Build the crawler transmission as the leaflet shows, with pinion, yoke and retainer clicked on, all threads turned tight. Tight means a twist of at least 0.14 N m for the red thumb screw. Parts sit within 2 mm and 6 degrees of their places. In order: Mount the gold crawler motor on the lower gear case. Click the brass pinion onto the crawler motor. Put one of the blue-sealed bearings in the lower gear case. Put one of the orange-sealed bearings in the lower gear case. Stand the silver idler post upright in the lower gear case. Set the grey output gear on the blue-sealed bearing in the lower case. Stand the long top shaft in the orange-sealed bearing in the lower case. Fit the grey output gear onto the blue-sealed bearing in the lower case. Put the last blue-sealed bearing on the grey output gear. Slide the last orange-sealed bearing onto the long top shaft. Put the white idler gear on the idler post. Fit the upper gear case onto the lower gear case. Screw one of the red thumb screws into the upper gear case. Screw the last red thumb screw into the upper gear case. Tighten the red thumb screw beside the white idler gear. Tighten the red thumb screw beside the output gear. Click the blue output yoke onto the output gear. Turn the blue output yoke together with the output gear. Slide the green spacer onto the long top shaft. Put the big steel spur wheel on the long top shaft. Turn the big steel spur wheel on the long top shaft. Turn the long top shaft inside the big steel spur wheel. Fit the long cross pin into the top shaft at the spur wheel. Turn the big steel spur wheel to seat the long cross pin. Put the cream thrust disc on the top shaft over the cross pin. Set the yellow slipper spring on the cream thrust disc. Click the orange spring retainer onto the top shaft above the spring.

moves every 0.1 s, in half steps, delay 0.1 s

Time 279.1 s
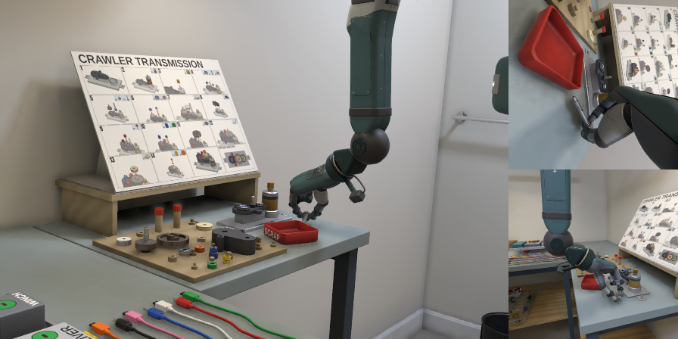C509 R533572573505586551403493523005t515532624i516560625m507545563e561438541

R501494502480516504500
R501496502480516504500
R500496504481518503500
R502496504481518503500
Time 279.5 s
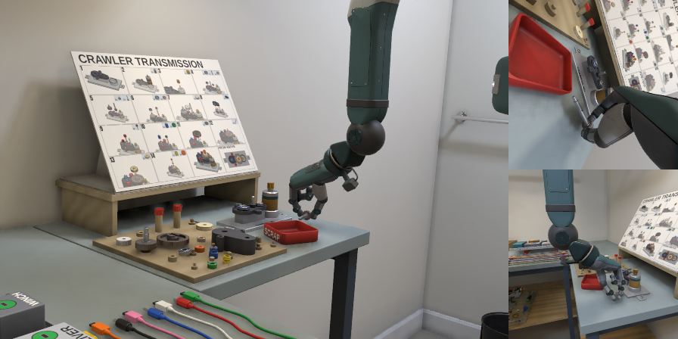C509 R533571573508592537407494535005t515532624i516560625m507545563e563435541

R501496502481518503500
R501496502484518504500
R501496502486514503500
R501496502489510501500
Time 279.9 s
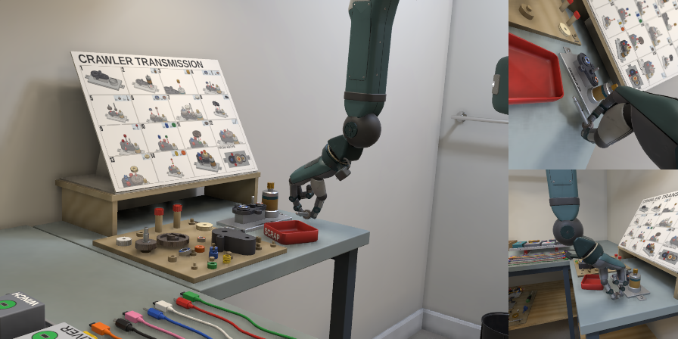C509 R534571573509596525412496547005t515532624i516560625m507545563e564432541

hold
R500500500498502501500
R500500500
hold
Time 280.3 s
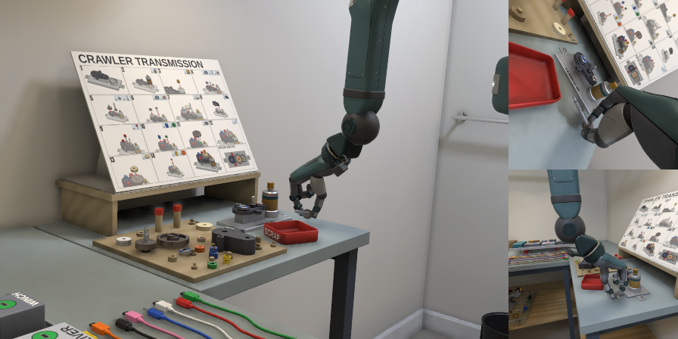C509 R534570573509597522413497549005t515532624i516560625m507545563e564432541

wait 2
R502500499504496498500
R504502498507490496500
R505502497512486496500t503517494
R508504498515484494500
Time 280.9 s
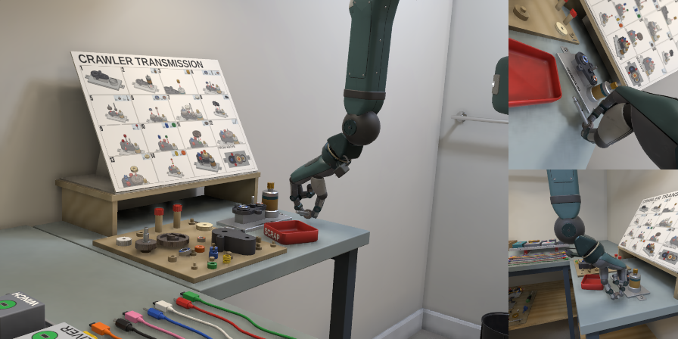C509 R534571573510596526411497545005t515532624i516560625m507545563e564433541

R508504498515484494500
R508504498515484494500
R508504498517484493500
R508504498517484493500
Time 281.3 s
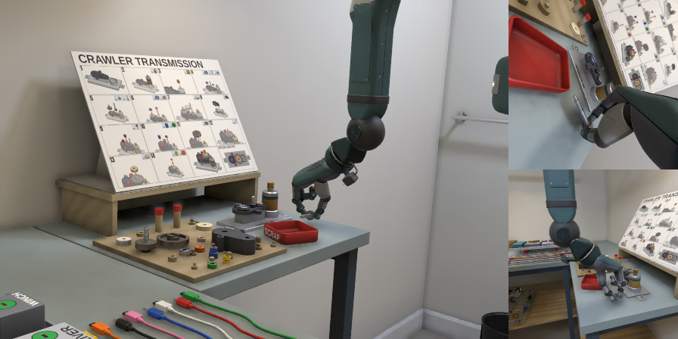C509 R536571573510592538406497534005t516532624i516560625m507545563e563435542

R505504497517484493500
R501504497518484495500
R497506499518484495500
R495506498518484495500
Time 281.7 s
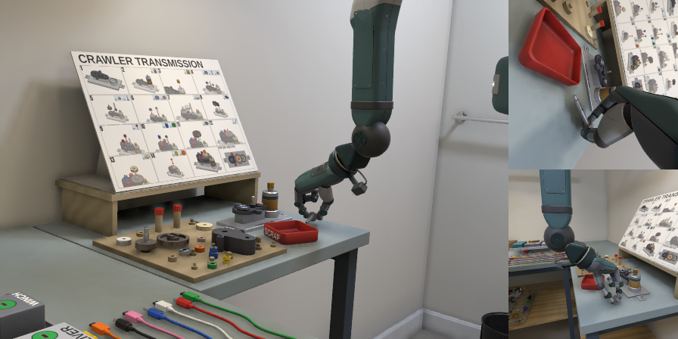C509 R537572573509586550403497523005t516532624i516560625m507545563e562438542

R493506499519484497500
R492504498519484497500
R492504498520486499500
R492504498520486499500
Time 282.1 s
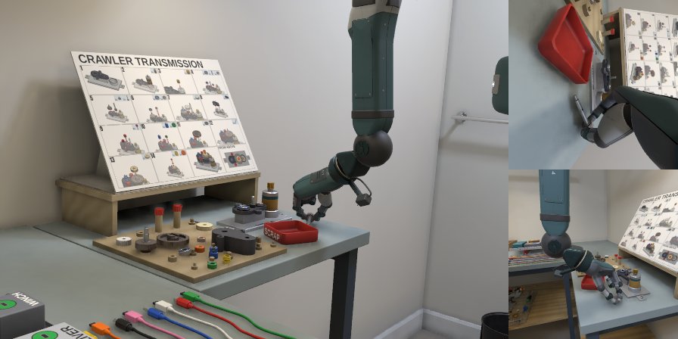C509 R535573573505579562401498511005t516532624i516560625m507545563e560442541

R493504499521486500500
R494504497521486500500
R495504496521488500500
R496504497521488500500
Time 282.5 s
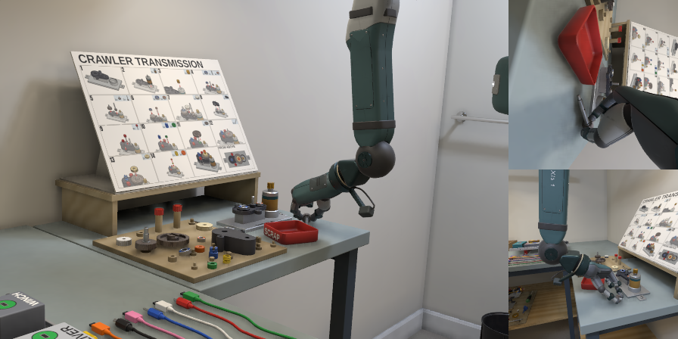C509 R533573573499569573400497501005t516532624i516560625m507545563e559447541

R496504497521490500500
R496504497521490500500
R496502497516492500500
R497502499512496501500
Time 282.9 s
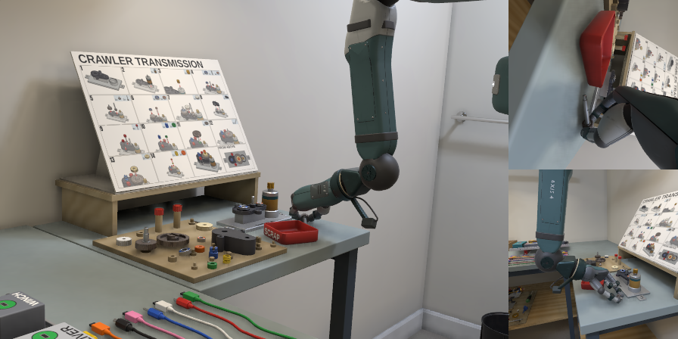C509 R532574573494558582400498494005t516532624i516560625m507545563e558453541

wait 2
R500500500500500500500
hold
Rt501516494
hold
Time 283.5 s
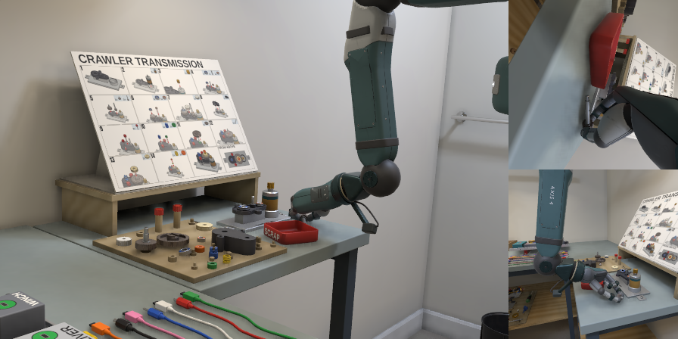C509 R532574573492555583400498492005t516532624i516560625m507545563e557454541

hold
R500498500493502499500
R500496500485506501500
R501492502476512502500
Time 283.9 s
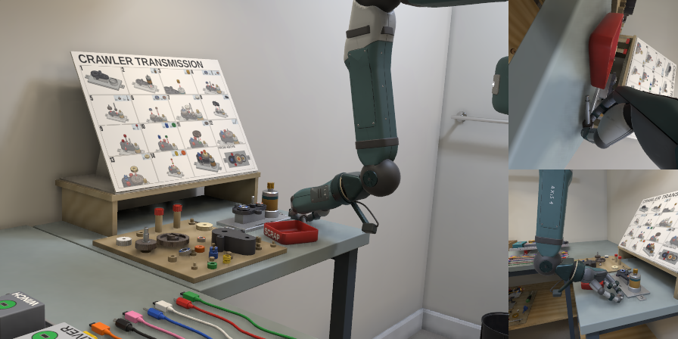C509 R532573573493558581400498493005t516532623i516560625m507545563e558452541

R502490504471514502500
R502490504469516501500
R501492502469518501500
R501490502469520501500
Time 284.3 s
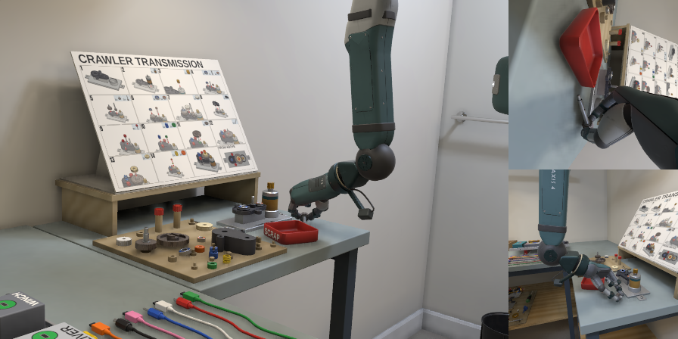C509 R532572573500573569400496504005t516532623i516560625m507545563e559443541

R502490504469520501500
R503490501471522504500
R502492499472524508500
R504492498473526510500
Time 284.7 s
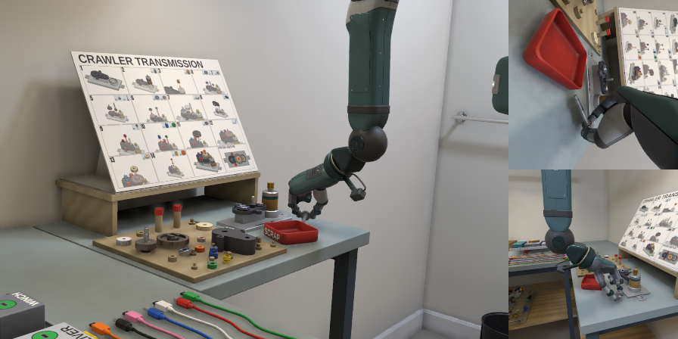C509 R533571572507586551402496520005t516532623i516560625m507545563e561436540

R504492498476526511500
R504494495477526512500
R504494495477526512500
R507494496479526511500
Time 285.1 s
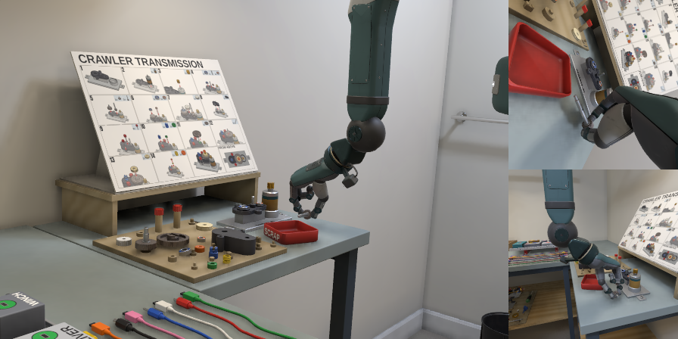C509 R534570571507594534408493539005t516532623i516560625m507545563e563433541

R507494496479528511500
R507494496479528511500
R505494497479528511500
R507494496479528511500
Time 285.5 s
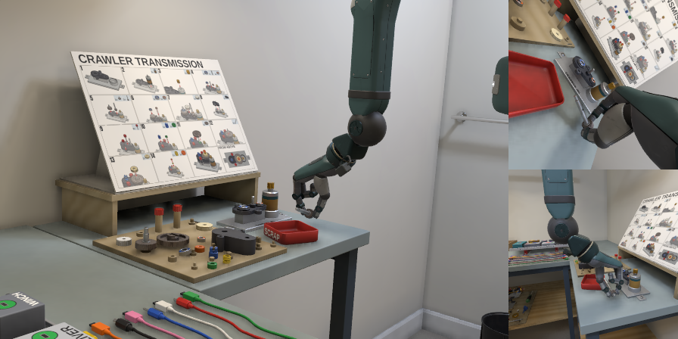C509 R535569569504598518418493557005t516532623i516560625m507545563e564431541

R506494494479528511500
R504494495482528512500
R503496496483528516500
R501496497487528518500
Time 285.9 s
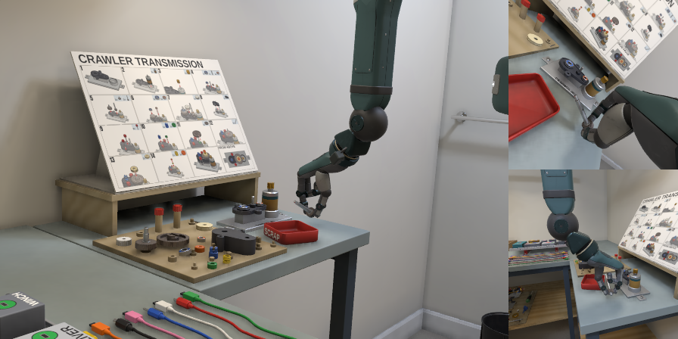C509 R536568568497600503432496573005t516532623i516560625m507545563e566429541

R500494496488528520500
R498494496489526522500
R498496496489526522500
R498496496490526524500
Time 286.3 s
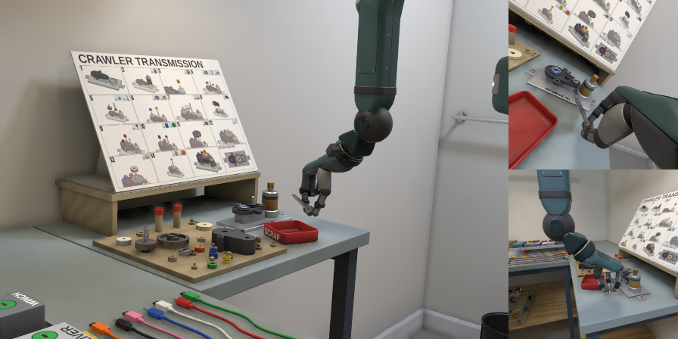C509 R535567567483598497448494585005t516532623i516560625m507545563e566430542

R497496495490526524500
R499496494490524524500
R499498494489524522500
R497498495489524522500
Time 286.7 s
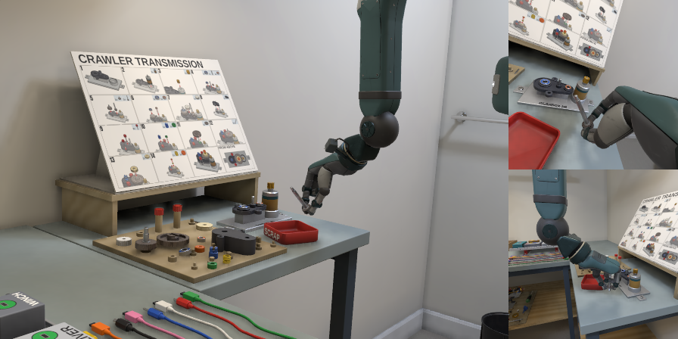C509 R534566566466594495466493594005t516532623i516560625m507545563e565432542

R497498495488524524500
R497496495491522525500
R499498494491522525500
R496498493494520526500
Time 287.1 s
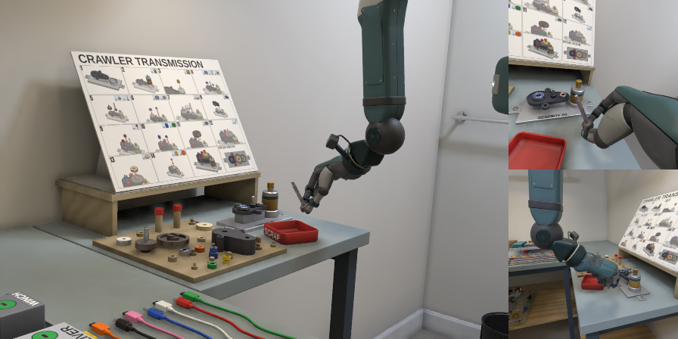C509 R533565565449586495483496598005t516532623i516560625m507545563e564435543

R496500493495518530500
R496500493497516529500
R496502493498512526500
R497500495499508519500
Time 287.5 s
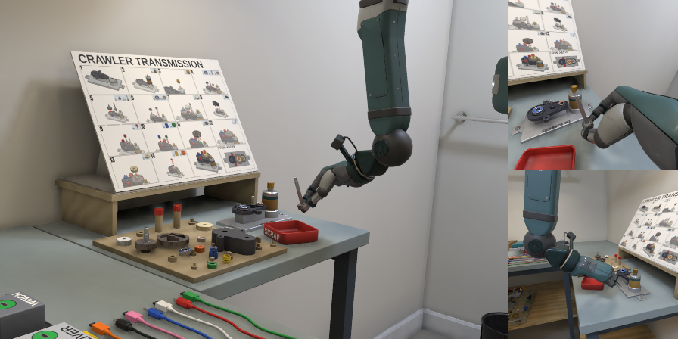C509 R531565563433574499496497600005t516532623i516560625m507545563e562442543

R498500496499506514500
hold
hold
R500500500
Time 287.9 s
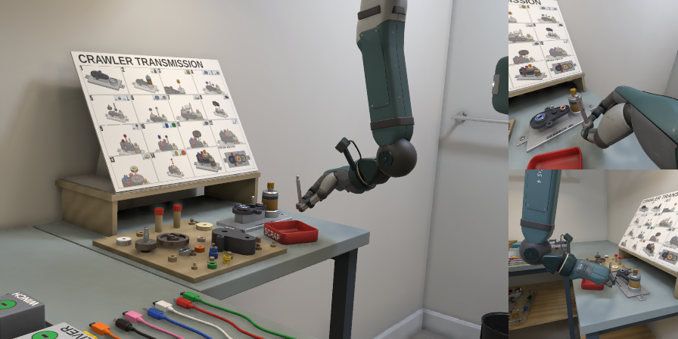C509 R531565563427568502500498600005t516532623i516560625m507545563e562445543

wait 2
R490492498500500504500
R481486494501498506500
R469478489501496511500
R461474487500496513500
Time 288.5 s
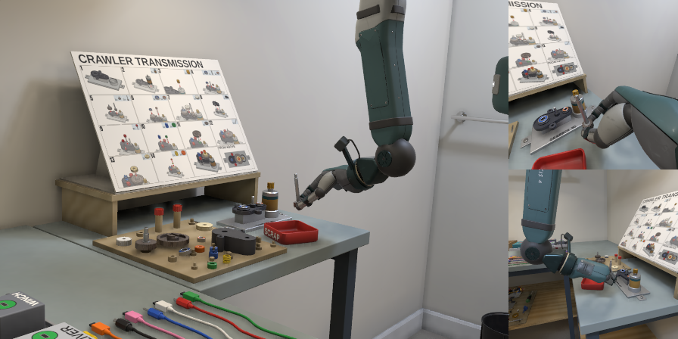C509 R528563562425566501499497600005t516532623i516560625m507545563e560444542

R453474489501496515500
R446478493501494515500
R441486495502494512500
R437494497501494511500
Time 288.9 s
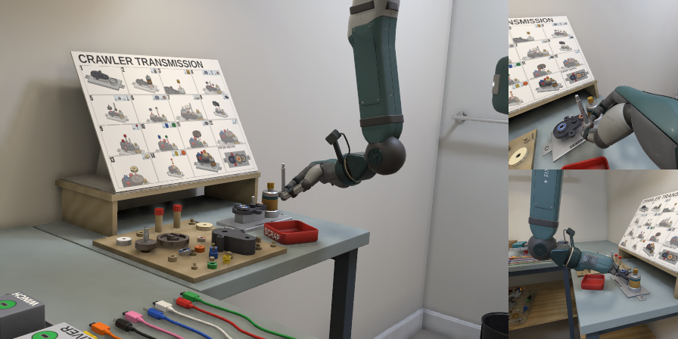C509 R518558560419558499496496600005t516532623i516560625m507545563e556443538

R435502501501494511500
R434506504501494511500
R445512507
R461518507502496504500
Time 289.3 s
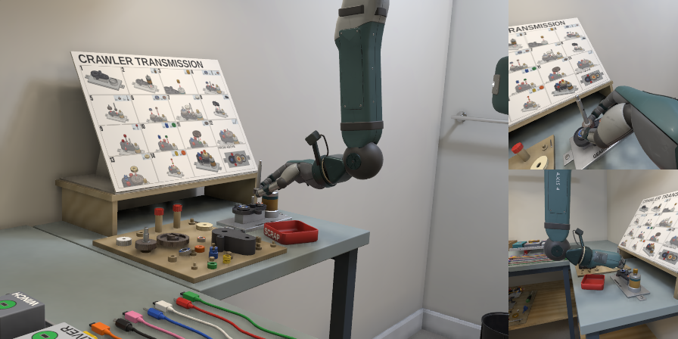C509 R504558561415552496492495600005t516532623i516560625m507545563e553447534

R479518507501498502500
R489514506
R496506505
hold
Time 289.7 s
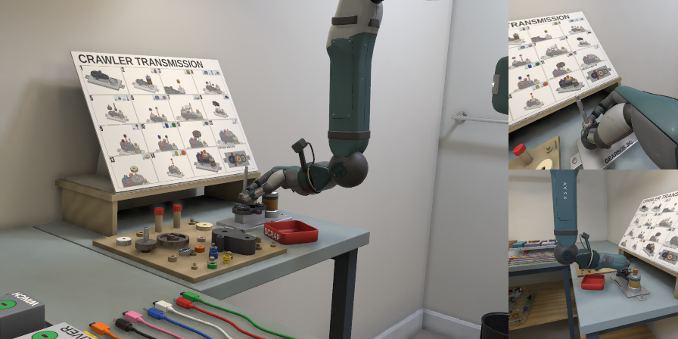C509 R500561562414551495491494599005t516532623i516560625m507545563e552451534

hold
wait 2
R502502499499500498500
R502504499
R502506499499500498500
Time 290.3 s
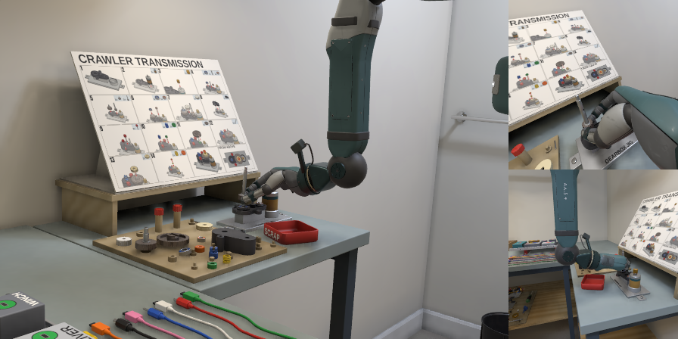C509 R500562562415552495491495599005t516532623i516560625m507545563e552451534

R500508500499500498500
R500508500t501516495i503482493
R500508500
R500508500
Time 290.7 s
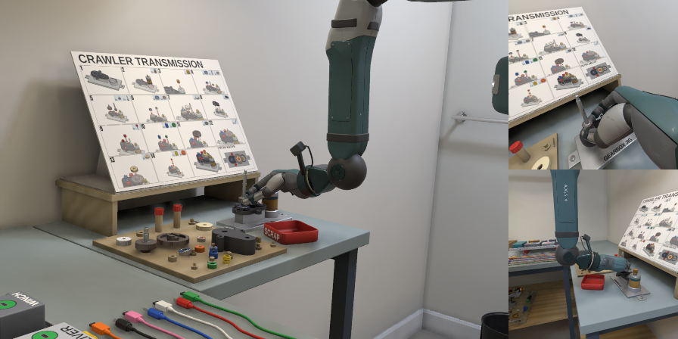C509 R500564562415553495491495599005t515532623i517560625m507545563e552452534

R500506500
R500504500
hold
hold
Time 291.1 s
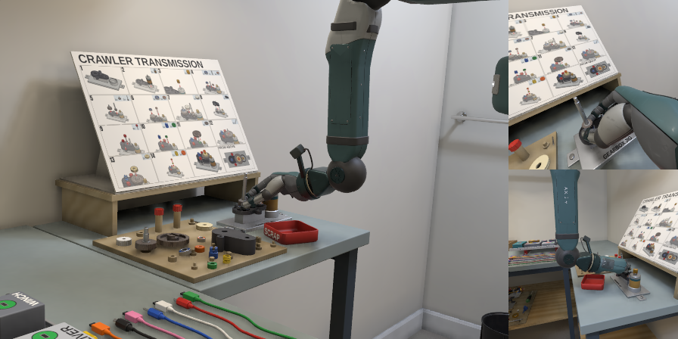C509 R500565562415553495491495599006t514532624i517560625m507545563e552453534

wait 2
Rt502509498i501491497
Rt500499500i500499500
Rt500498500i500502500
Rt500496500i500504500
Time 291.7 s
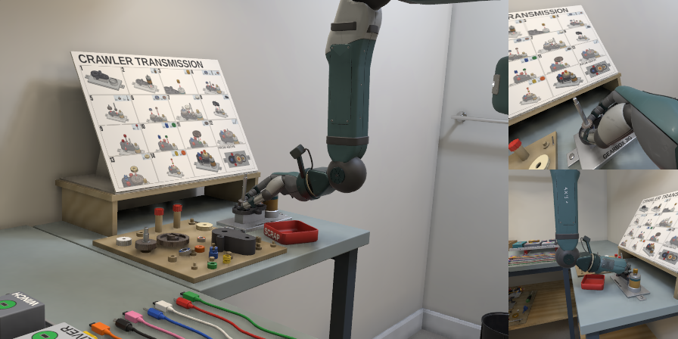C509 R500565562415553495491495599009t514530624i517561625m507545563e552453534

Rt500494500i499508500m500499503
Rt501495500i499509500m500499507
Ri499506500m500498507
Ri499502500m499499507
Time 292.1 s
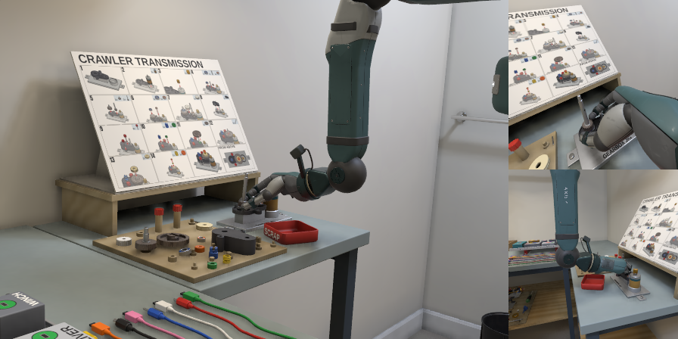C509 R500565562415553495491495599017t515524624i516570625m507544569e552453534

Rm499500505
hold
hold
Rm500500501
hold
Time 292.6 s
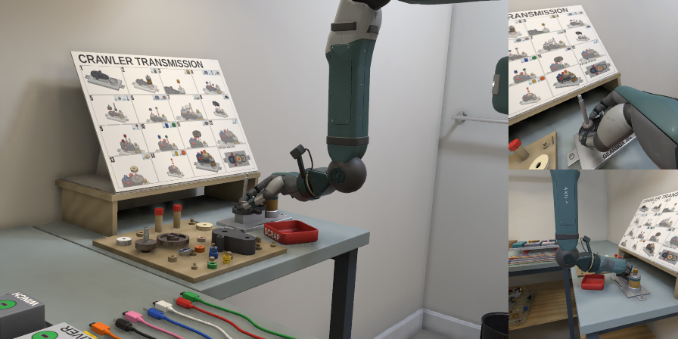C509 R500565562415553495491495599018t515524624i516570625m506543573e552453534

R500500500501500497500
R500500500500498491500
R498498501501496486500
R498494501502492478500
R498494501504490473500
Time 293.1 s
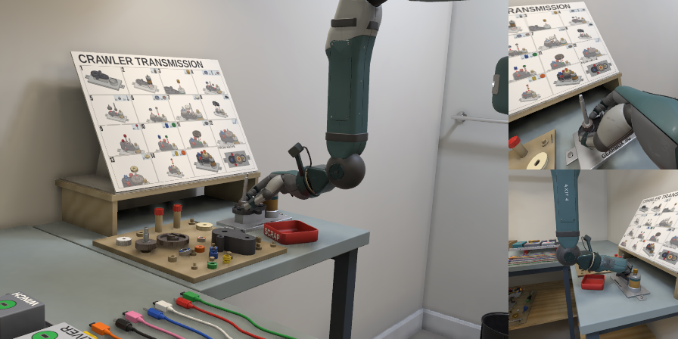C509 R500565562419558493489495599018t515524624i516570625m506543574e552449534

R496494502504490473500
R496494502504488473500
R496494500504488473500
R496494500505486475500
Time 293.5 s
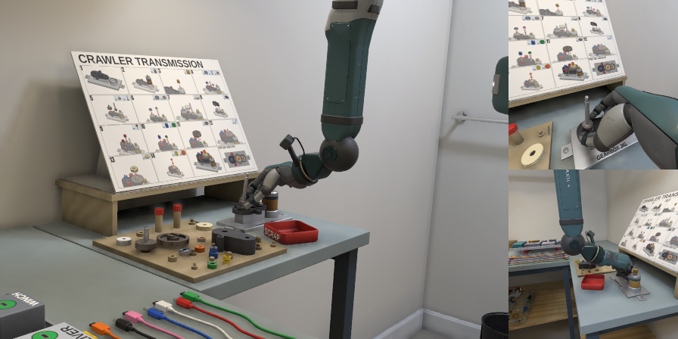C509 R500564562433573489480496598018t515524624i516570625m506543574e553441533

R496496500506486477500
R496496500506484477500
R496496500506484477500
R496496502507482478500
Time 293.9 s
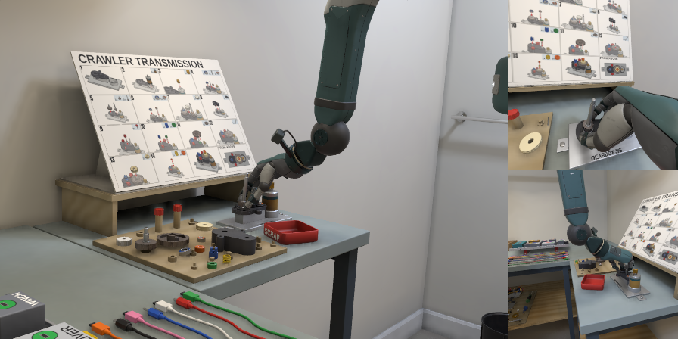C509 R499564562447584486469497595018t515524624i516570625m506543574e554436532

R496496502509482479500
R496498500509480479500
R496498500510480481500
R496498500510480481500
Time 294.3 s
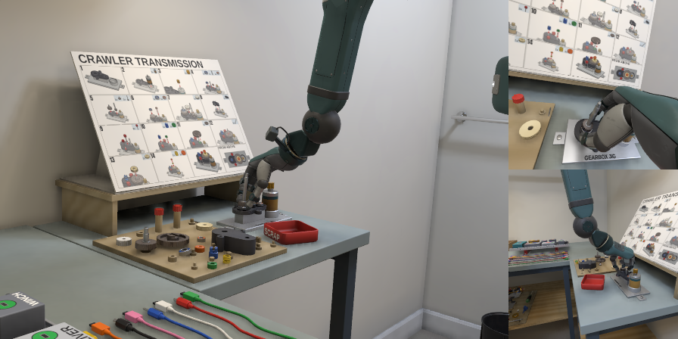C509 R499564562463592485456497590018t515524624i516570625m506543574e554433531

R497500499511480483500
R496500497511478483500
R495500498510478485500
R495498498510480485500
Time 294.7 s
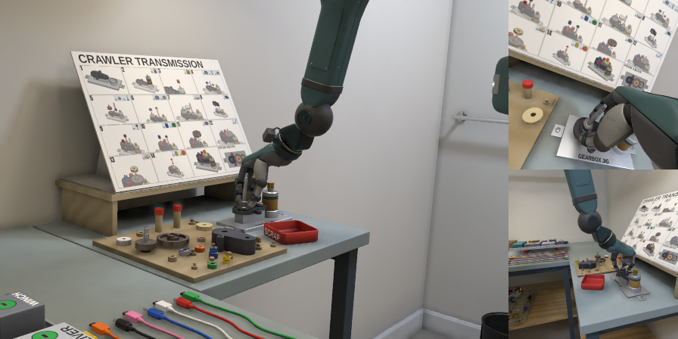C509 R499564562477596487442497582018t515524624i516570625m506543574e554432530

R497500499508484489500
R499500498505488493500
R499500498503494496500
R500498500502498499500
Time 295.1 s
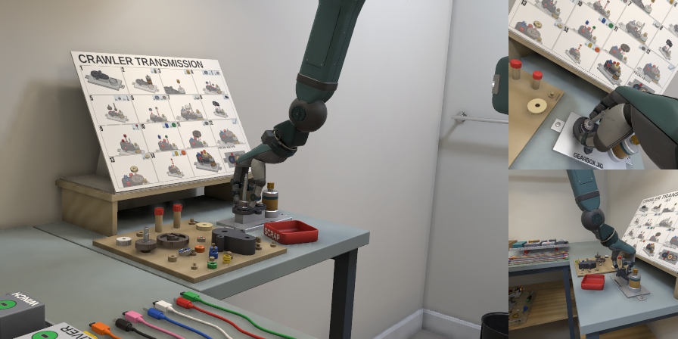C509 R499564562485598490434497575018t515524624i516570625m506543574e554431530

hold
hold
hold
R500500500498502501500
R500500500497506504500
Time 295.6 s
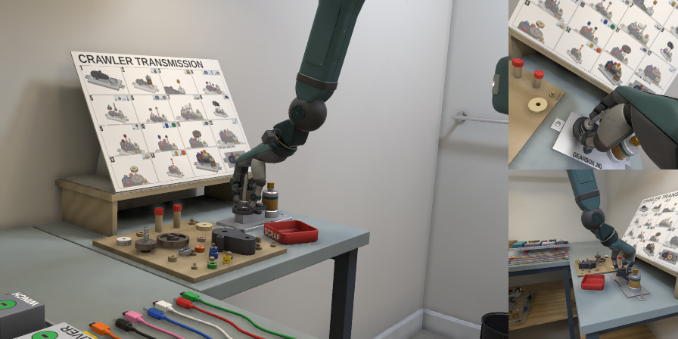C509 R499564562485598491434497575018t515524624i516570625m506543574e554431530

R500500500496508505500
R503500501496506505500
R503500501497506504500
hold
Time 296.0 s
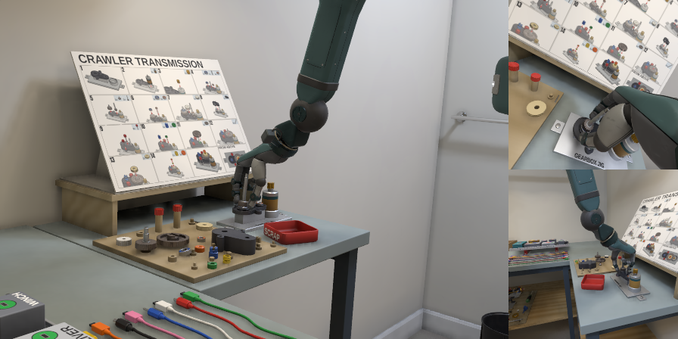C509 R499564562481598489438497578018t515524624i516570625m506543574e554431530

R500500500498502501500
hold
hold
Rt500503500i500496500
hold
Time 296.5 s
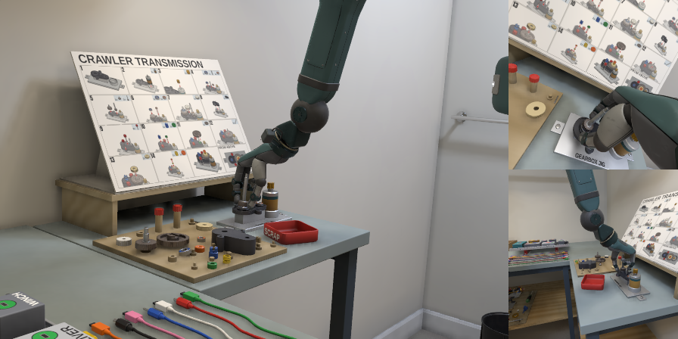C509 R499564562480597488439497579018t515524624i516570625m506543574e554431530

Rt500503500i500496500
Rt500503500i500496500
Ri500496500
Rt500503501i500496500
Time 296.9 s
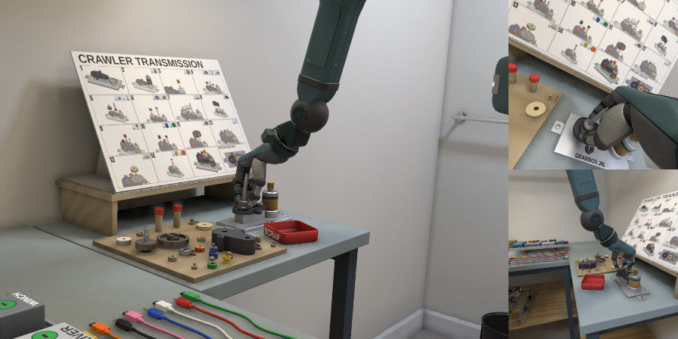C509 R499564562480597488439497579011t515528624i516565625m506543574e554431530

Ri500496500
Rt500504500i500495500
Rt500505500i500495500
Rt500502499i500498499
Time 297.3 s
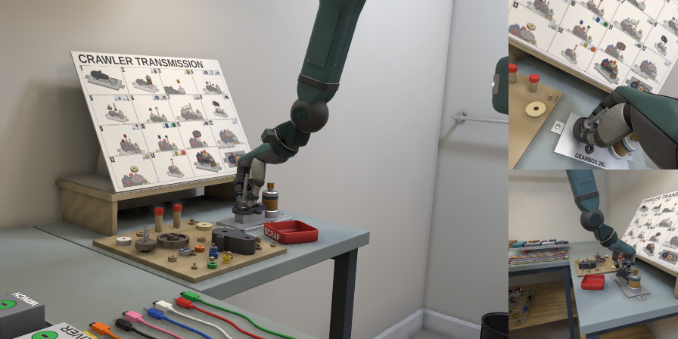C509 R499564562480597489439497579007t515530625i516562626m506543574e554431530

Rt500508498i501492497m500500499
Rt501515495i502486495m500500497
Rt502519494i503482494
Rm500500497
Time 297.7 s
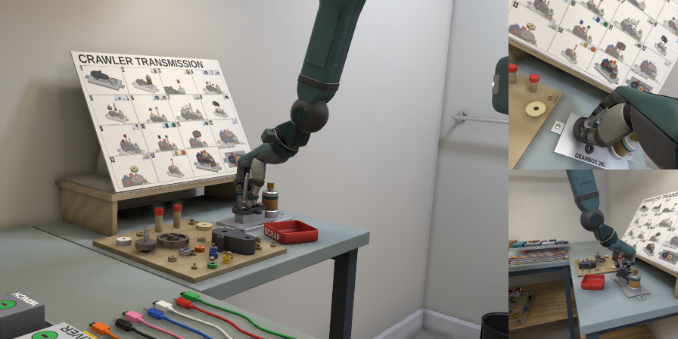C509 R499564562481597488439497579005t515532624i516560625m506543572e554431530

Ri503482493m500500497
Rm500500497
Rm500500497
hold
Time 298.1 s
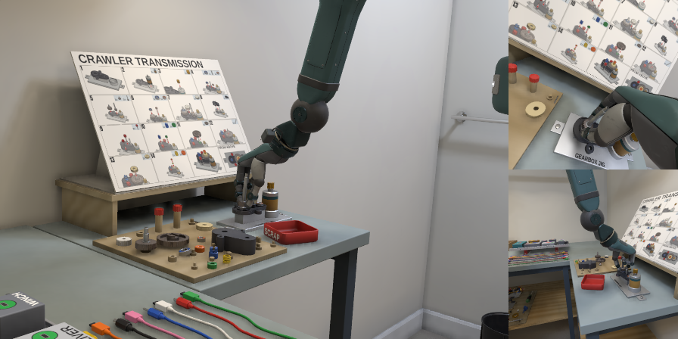C509 R499564562480597489439497579005t515532624i516560625m506544569e554431530

Ri503483494m500500497
hold
R500492500m500500497
R500482500
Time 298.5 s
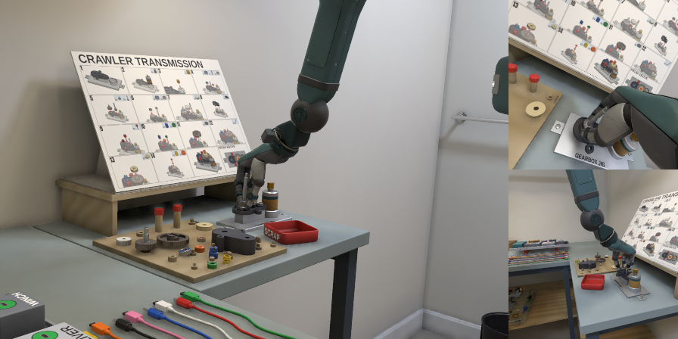C509 R499563562481597488439497579005t515532624i516560625m506544565e555431530

R500474500
R500474500i503483493m500501498
R500474500
R500478500
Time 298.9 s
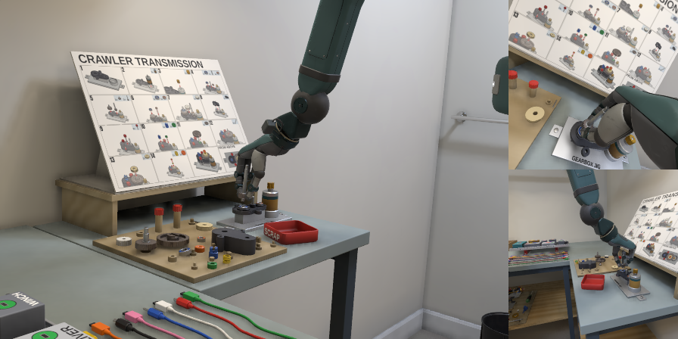C509 R499558562480597489439497579005t515532624i516560625m506545563e556427529

R500484500
hold
hold
hold
hold
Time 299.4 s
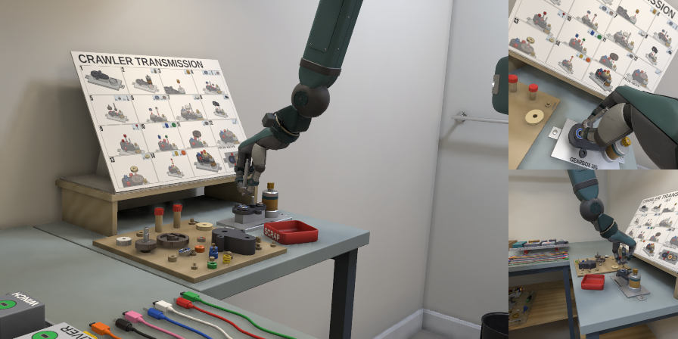C509 R499556562481597488439497579005t515532624i516560625m506545563e556425528

R508500511499502498500
R517498523500504496500
R523496531499504494500
R527496533499504494500
R528496535498504492500
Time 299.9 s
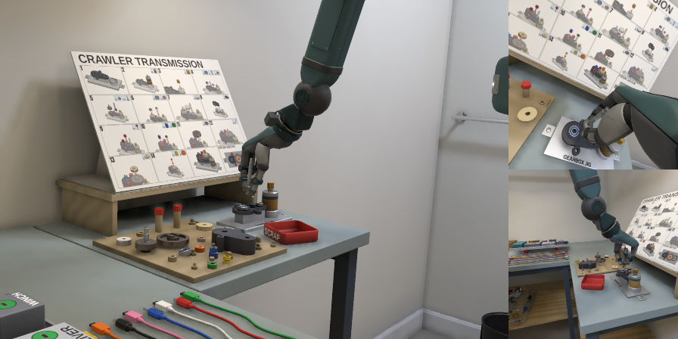C509 R503556567483598488440499580005t515532624i516560625m506545563e559424531

R527500533498504492500
R520512525
R513524516499502498500
R506526506
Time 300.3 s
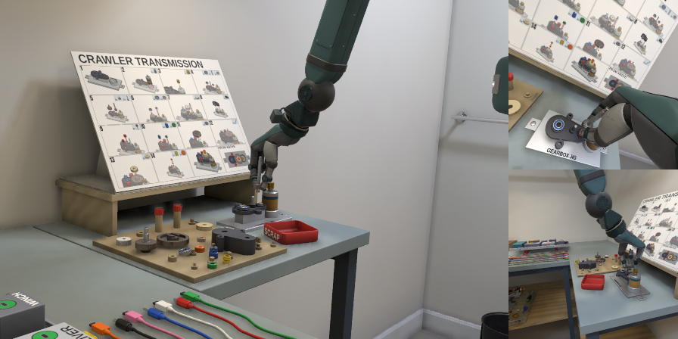C509 R508557572487598488442503582005t515532624i516560625m506545563e561426534

R501518502
R500508500500500500500
hold
hold
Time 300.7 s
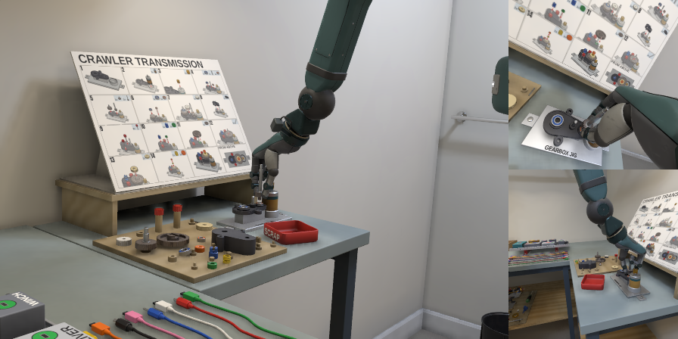C509 R508560573487598487443503582005t515532624i516560625m506545563e560428535

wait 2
R502506499
R502510499
R500512500
R498508501
